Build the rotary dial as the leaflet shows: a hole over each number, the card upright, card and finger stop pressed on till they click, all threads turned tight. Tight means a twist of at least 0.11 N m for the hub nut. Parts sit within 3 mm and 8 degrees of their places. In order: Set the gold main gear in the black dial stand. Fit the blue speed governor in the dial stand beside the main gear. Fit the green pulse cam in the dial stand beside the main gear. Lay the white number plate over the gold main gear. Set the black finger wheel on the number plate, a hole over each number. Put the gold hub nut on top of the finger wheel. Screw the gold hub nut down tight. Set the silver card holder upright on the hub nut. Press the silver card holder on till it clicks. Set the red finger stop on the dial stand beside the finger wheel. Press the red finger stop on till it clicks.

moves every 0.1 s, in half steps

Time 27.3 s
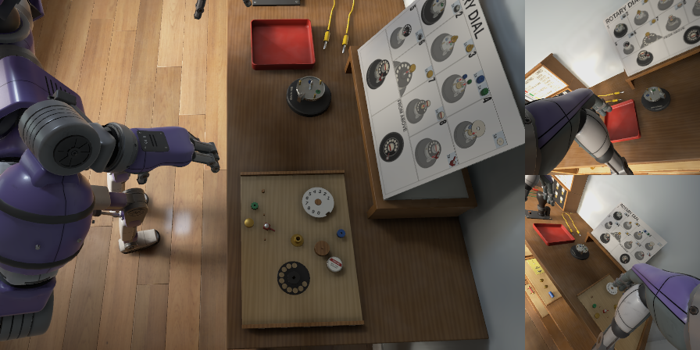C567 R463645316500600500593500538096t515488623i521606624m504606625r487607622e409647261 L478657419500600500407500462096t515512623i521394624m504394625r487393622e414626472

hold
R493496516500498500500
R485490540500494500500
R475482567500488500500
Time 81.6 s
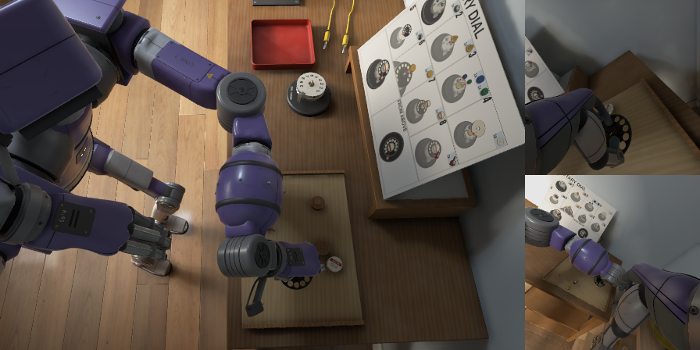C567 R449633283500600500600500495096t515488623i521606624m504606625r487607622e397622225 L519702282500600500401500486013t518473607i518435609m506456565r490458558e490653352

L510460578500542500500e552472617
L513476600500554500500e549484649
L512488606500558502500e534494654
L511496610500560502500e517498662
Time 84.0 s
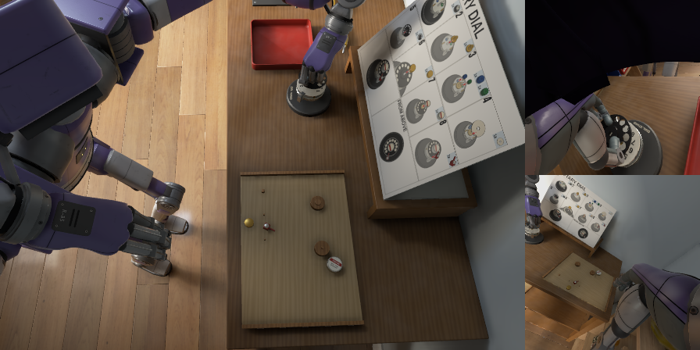C567 R449633283500600500600500495096t515488623i521606624m504606625r487607622e397622225 L532696402500600499555500584013t517474607i518436608m506456565r490458558e480651442

L500500500t499500498i501504498m500500502r500500501
L500502500r500500502
L500514500t499499499m500500503
L500524500
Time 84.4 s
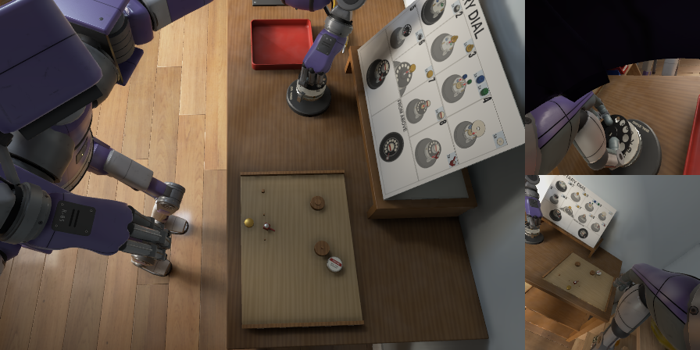C567 R449633283500600500600500495096t515488623i521606624m504606625r487607622e397622225 L532698402500600500554500584013t517475607i518436608m506456567r490458559e480651442

L500522500500502500500
L500518500
L500516500
L500514500
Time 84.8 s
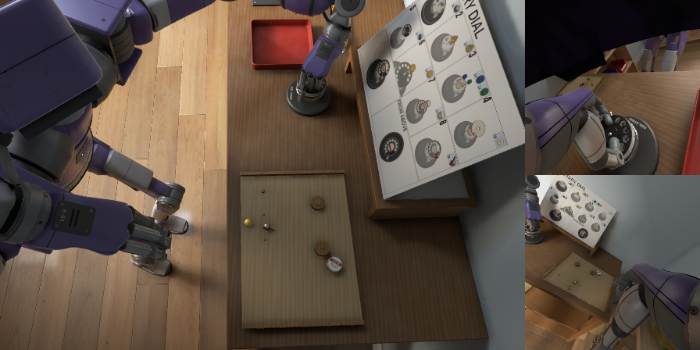C567 R449633283500600500600500495096t515488623i521606624m504606625r487607622e397622225 L532702402500600500555500583013t517475607i518436608m506456568r490458560e480653442

hold
hold
hold
L500502500t500499499i500502499
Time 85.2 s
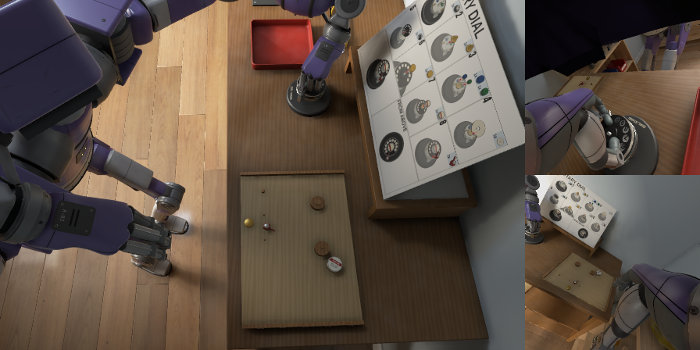C567 R449633283500600500600500495096t515488623i521606624m504606625r487607622e397622225 L532703402500600500555500583013t517475607i518436608m506456568r490458560e480653442

Li500501500
Lt500501500i500499500
L500498498t500502500
L499472494500498500500t500503501i500498500
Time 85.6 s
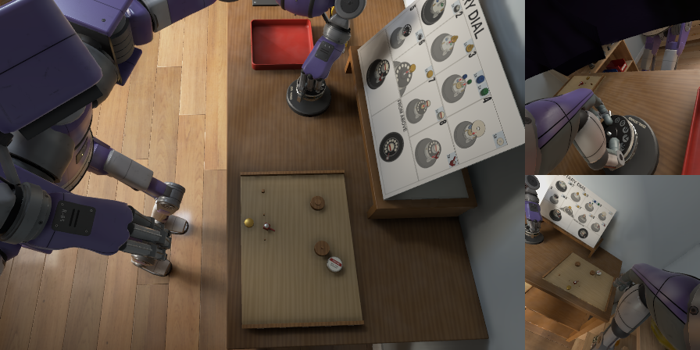C567 R449633283500600500600500495096t515488623i521606624m504606625r487607622e397622225 L532702402500600500555500583015t517476607i518436608m506456568r490458560e480654442

L494448485500494500500t500503500i500497500
L478458450500478500500t500501500i500495500m500500502r500501502
L462480414500464500500t500499499i499496500m500500504r500501504e477490526
L451498392500456500500m500500505r500501505e475492526
